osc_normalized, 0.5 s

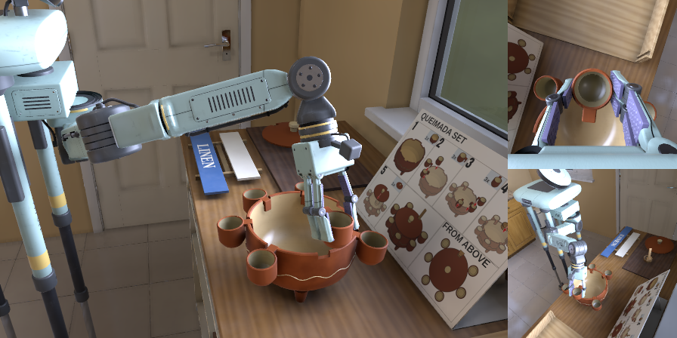R 695 -514 202, 13 -41 -90, -95 -30 0, 53. Base. Camera 420 -1077 629, 20 86 -47, 97 -22 1

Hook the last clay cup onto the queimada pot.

[-0.072, -0.178, -0.236, -0.006, -0.004, -0.223, 0.25, 0.000, 0.000, 0.000]
